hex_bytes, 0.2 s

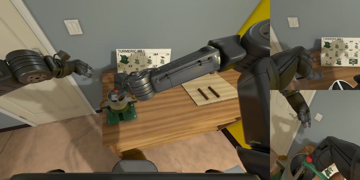R -88 327 301, -35 92 19, -39 -32 86, 0, tips 18 37 67, 14 42 105, 5 37 62, -8 34 56, -19 33 50. L -201 277 347, 61 76 22, 34 0 -94, 24, tips 13 -14 105, 12 -64 106, 5 -36 62, -8 -34 55, -18 -34 49. Base. Head 0 49. Camera 599, 0 75 66, 100 0 0

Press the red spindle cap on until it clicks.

800800800800800800FE4800800800800800800800800800800800800800800800800800800800800800B36800800800800800800800800800800800800800800800800800800800800
